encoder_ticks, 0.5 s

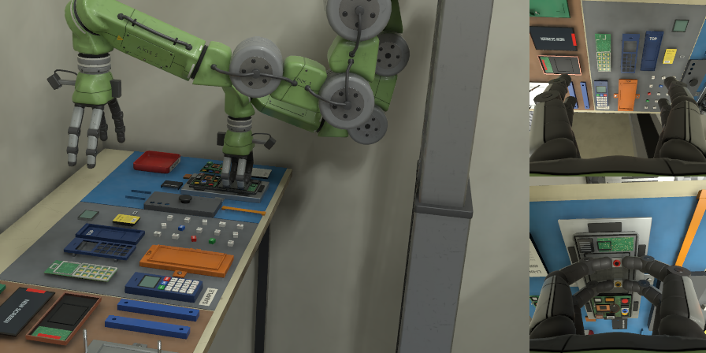R joints -10 -15 13 111 126 140 46, 365 -147 883, 0 0 -100, 0 100 0, 11, tips 18 -14 130, 18 13 130, -18 14 130, -18 -14 131. L joints 11 3 92 18 120 147 -160, 542 284 1110, 0 0 -100, 0 -100 0, 126, tips 18 74 147, 18 -74 147, -18 -74 147, -18 74 147. Torso joints 813. Base. Camera -27 1606 1616, 17 -92 -37, -98 -20 4
1936,1874,2201,3313,3483,3642,2573,11,18,-14,130,18,13,130,-18,14,130,-18,-14,131,2168,2077,3094,2252,3418,3724,226,126,18,74,147,18,-74,147,-18,-74,147,-18,74,147,813,0,0,2048

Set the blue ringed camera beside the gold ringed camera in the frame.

1944,1990,2236,3194,3430,3711,2512,11,18,-14,130,18,13,130,-18,14,130,-18,-13,130,2168,2079,3091,2251,3418,3723,227,126,18,74,147,18,-74,147,-18,-74,147,-18,74,147,813,0,0,2048
